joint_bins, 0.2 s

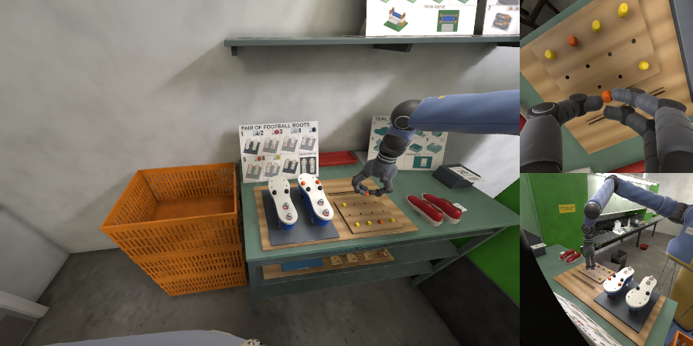R joints 113 33 -123 99 -67 15 66, 802 -211 84, 0 1 -100, 3 100 1, 5, tips 0 -16 159, 15 16 161, -15 7 158. Torso joints 662. Base. Camera 137 25 638, 72 29 -64, 37 -93 -1

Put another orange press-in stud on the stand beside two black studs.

133 122 136 133 122 133 139 0 128 128 128 128 127 128 128 127 128 128 128 128 128
